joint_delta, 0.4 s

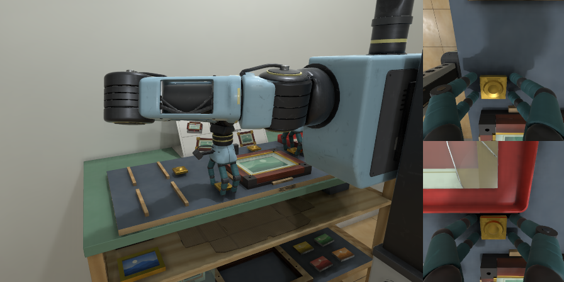R joints 100 41 -115 96 -85 70 53, 492 -184 40, 0 0 -100, -100 0 0, 52, tips 18 -34 131, 19 34 131, -19 34 131, -19 -34 131. L joints 96 67 -113 133 80 -76 -113, 344 217 39, 0 0 -100, 100 -1 0, 53, tips 18 34 131, 19 -35 131, -19 -34 131, -19 34 131. Torso joints 687. Base. Camera -313 543 416, 87 -38 -31, -41 -91 -2

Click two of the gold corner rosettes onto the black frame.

R499499500500499499501474t500508499i500492500m500492500r500508500 L500500500500500501500474t500492501i500509500m500508501r500492500 B500500500
